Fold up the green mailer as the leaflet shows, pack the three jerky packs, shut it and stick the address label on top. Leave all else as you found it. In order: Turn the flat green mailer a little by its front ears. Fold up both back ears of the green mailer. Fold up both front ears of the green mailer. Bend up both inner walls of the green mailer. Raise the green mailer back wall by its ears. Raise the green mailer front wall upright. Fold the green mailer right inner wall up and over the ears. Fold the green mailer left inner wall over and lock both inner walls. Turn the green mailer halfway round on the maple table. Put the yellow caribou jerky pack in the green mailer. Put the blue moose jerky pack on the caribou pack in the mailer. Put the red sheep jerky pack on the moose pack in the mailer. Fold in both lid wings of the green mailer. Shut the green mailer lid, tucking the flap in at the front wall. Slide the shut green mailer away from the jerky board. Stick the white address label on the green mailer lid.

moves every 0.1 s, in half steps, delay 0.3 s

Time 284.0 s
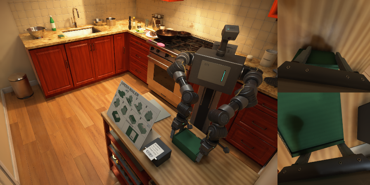C535 R574723442489599487421483440080e572633508 L605723400484598492421483441079e664642445

R489430513e492446518 L515404486
R491418514 L520388492
R498414520500498500500 L532390517503496497500
R506418527503496499500 L545400542504490495500
R522428537505492497500 L556410560504488495500e588404482
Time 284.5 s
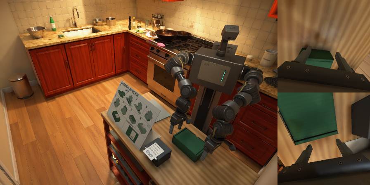C535 R571714445489598487422483440080e568625512 L609711396484598492422483440079e665635445

R538436546508488496500 L561412570504486495500e590394496
R548444553508486496500 L565416578504484493500e578400511
R551444557508484496500 L562414579507484492500e568408522
R551446557508484494500 L562416579507486492500e563412531
R552446555508484494500e508444532 L563416577507486492500e562416537
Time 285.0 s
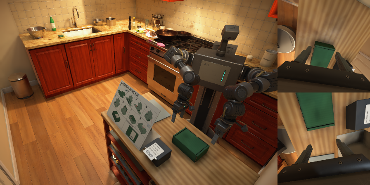C535 R575694453491599489425485436080e566611519 L620685406488599493426486434079e682612443

R552448555508484494500e516440535 L563418577506486494500e558418546
R553446555508484494500e514446534 L563416577506484494500e554422553
R553446557508484494500e511456531 L565414578507484492500e554424562
R549448556508484494500 L559418576507486492500e550434559
R541456547508486496500 L550430565504488493500e542448552
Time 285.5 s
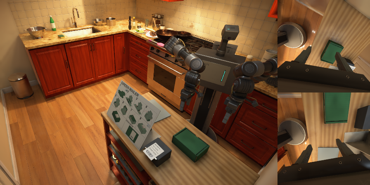C535 R588680467496600494434492425080e566597528 L636663426494600496435493424079e699589451

R534464536507488498500 L541446549504490495500e532456550
R521480519 L525470527e518472535
hold
R499502497501500498500 L498502499503500499500
R497502497
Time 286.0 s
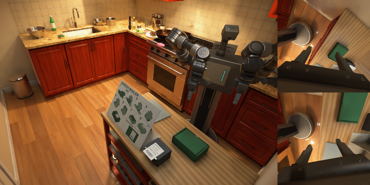C535 R599667480499600499444499417080e569587535 L650644443499600499444499417079e712573465

hold
hold
hold
hold
hold
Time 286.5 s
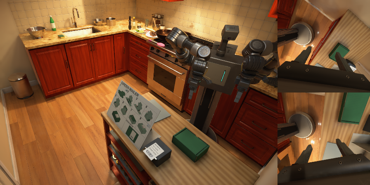C535 R600667481500600500445500416080e569587535 L651643444500600500445500417079e712572467

L500500500
hold
L501498503
L501498503
hold
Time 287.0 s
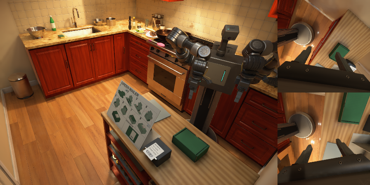C535 R600667481500600500445500416080e569587535 L651643444500600500445500417079e712572467

hold
R513482492 L505500497
R529464482e545474498 L508498496
R543444472e570460500 L513496494
R550434468e581464497 L515496492
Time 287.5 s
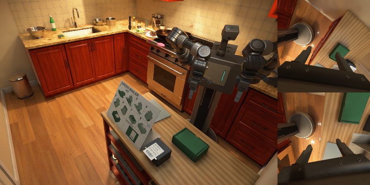C535 R600667481500600500445500416080e569587535 L651643444500600500445500417079e712572467

R554428465e589470493 L514496490
R554432465 L511498491
R543440470 L509498492
R535454478 L508498494
R519474487
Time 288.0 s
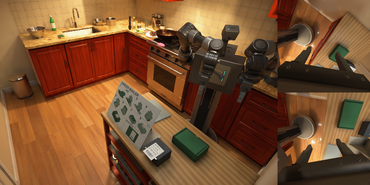C535 R612651473500600500445500416080e586579534 L654642442500600500445500417079e714572467

hold
hold
hold
L500500500
R502500501
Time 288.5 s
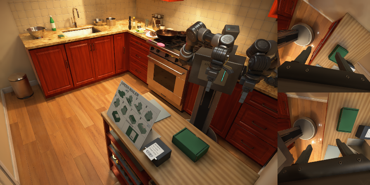C535 R618643469500600500445500416080e601576533 L656642441500600500445500417079e715572467

hold
hold
hold
hold
hold
B500500497
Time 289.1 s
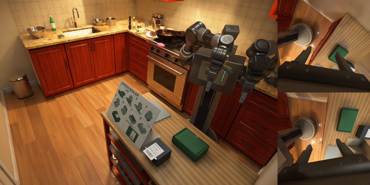C535 R618643469500600500445500416080e601576533 L655642441500600500445500417079e715572467

B500500491
B500500482
B500500475
R497500501500502500500 B500500469
L497500501 B500500462
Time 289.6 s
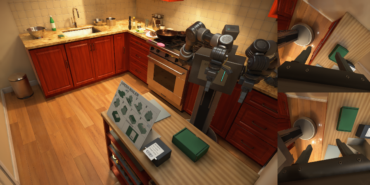C535 R617643470500600500444500417080e600576534 L654642442500600500444500417079e714572466

R499500502 B500500455
L497500501 B500500449
B500500444
B500500439
L499498502 B500500433
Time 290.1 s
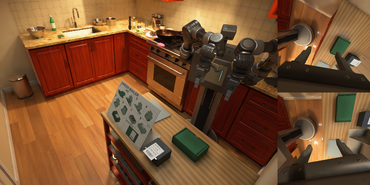C535 R603643479500600500432500426080e596576543 L636642446500600500433500426079e701572462

R499498502 B500500429
B500500425
B500500422
R499500502 L499500502 B500500419
B500500416
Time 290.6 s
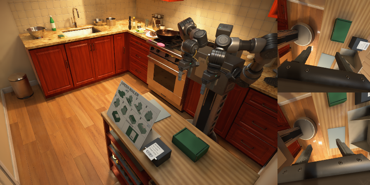C535 R583643499500600500417500444080e592576562 L607642459500600500417500444079e675572460

B500500413
B500500412
B500500412
B500500413
B500500414
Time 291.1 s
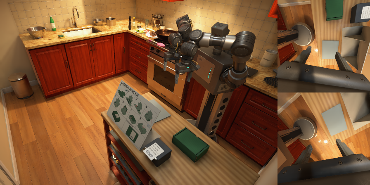C535 R564643533500600500403500475080e594576593 L573642488500600500403500474079e635572467

B500500414
B500500415
B500500417
B500500421
B500500426
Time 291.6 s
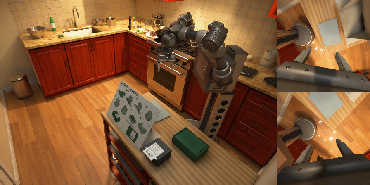C535 R558643566500600500400500503080e601576612 L554642520500600500400500502079e610572480

B500500430
B501500432
B501500439
R500500500 B500500444
L501500498 B500500450
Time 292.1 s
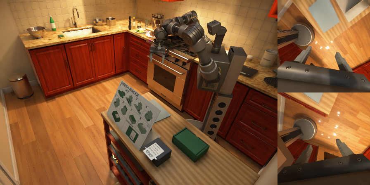C535 R560643598500600500405500530080e616576631 L544642555500600500405500530079e587572503

B500500456
B500500462
R499500497 B500500469
B500500476
L499500497 B500500483
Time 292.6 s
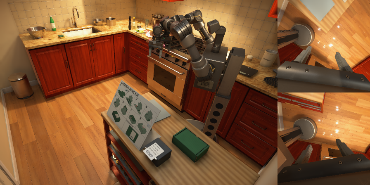C535 R567643620500600500412500548080e628576642 L543642580500600500412500547079e574572521

B500500490
B502500495
R499500497 B510500493
L500500500 B522500485
B535499475
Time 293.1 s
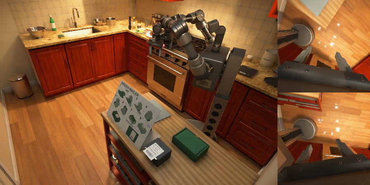C535 R571643627500600500416500554080e634576646 L544642589500600500415500553079e570572530

R492504510498500499500 B547499466
B556498461
L498502508 B562498457
R502500501 B566497453
B565497454
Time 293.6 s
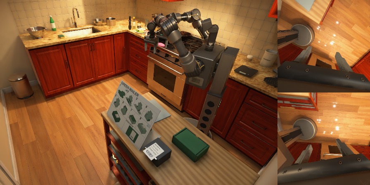C535 R562643643500600500420500560080e628576655 L532642608500600500420500560079e557572544

B562497456
B556498462
B547498468
B536499475
B523499484
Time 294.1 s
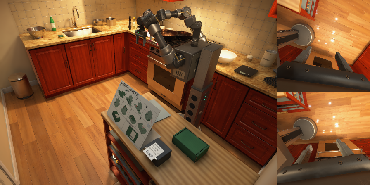C535 R548643682500600500431500573080e616576682 L513642652500600500431501572079e527572584

L503496490 B510500494
B504500501
B506500507
B511500511
B517500515
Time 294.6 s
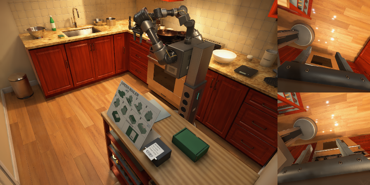C535 R544643698500600499436500577080e611576696 L507642670500600499436501577079e515572605

L496504507 B521500519
B526500524
R499498496 B531501529
B535501533
B539501535
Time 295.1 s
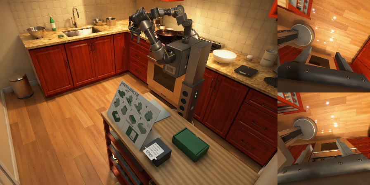C535 R535643699500600500432500574080e603576700 L500642669500600500432500573079e511572605

L496502501 B544501539
B548502543
B552502547
B555502549
R496502499 B558503552
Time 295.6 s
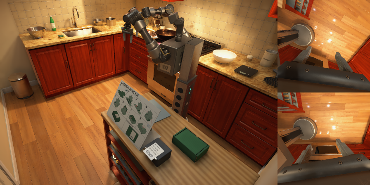C535 R511643701500600500423500564080e580576710 L480642667500600500423500564079e500572605

B562503556
B566503558
B567504559
B570504564
B571504563
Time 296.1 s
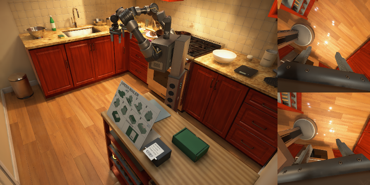C535 R471643698500600500412500547080e533577722 L448642658500600500411500547079e479572601

R501498496500498500500 L501500496 B574504564
B574505566
B576505568
B576505567
B577505567
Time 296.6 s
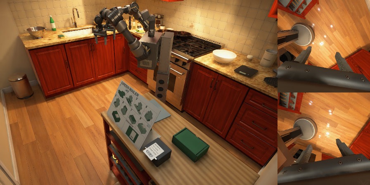C535 R432643687500600500403500526080e493577723 L418642643500600500404500527079e462572594

B577505568
B579505569
B578505568
B577505568
B576505567
